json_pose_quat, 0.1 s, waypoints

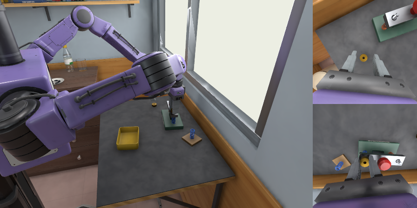R 583 -30 102, 0 0 -100, 19 98 0, 26. L 606 187 67, 22 -31 -93, -82 -57 0, 48. Base. Camera 143 -639 558, 43 75 -50, 86 -50 -2
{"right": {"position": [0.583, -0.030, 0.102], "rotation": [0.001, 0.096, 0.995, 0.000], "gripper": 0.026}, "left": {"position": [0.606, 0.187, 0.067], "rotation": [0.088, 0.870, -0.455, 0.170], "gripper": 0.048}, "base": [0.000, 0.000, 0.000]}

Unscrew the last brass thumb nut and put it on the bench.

{"right": {"position": [0.584, -0.030, 0.101], "rotation": [0.000, -0.081, 0.997, 0.000], "gripper": 0.015}, "left": {"rotation": [0.087, 0.870, -0.455, 0.170]}}
